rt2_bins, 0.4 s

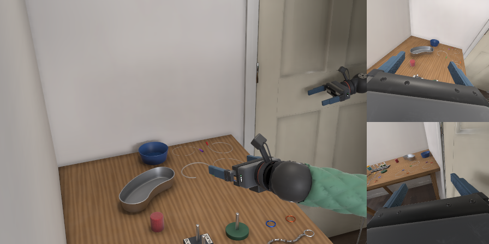R 414 -256 160, 84 50 -19, 51 -86 0, 110. L 605 617 318, 74 -62 -28, -66 -75 -9, 110. Camera 422 1542 897, 28 -85 -44, -95 -30 -4

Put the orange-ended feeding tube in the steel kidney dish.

0 128 128 128 128 128 128 0 130 67 105 143 145 124 0
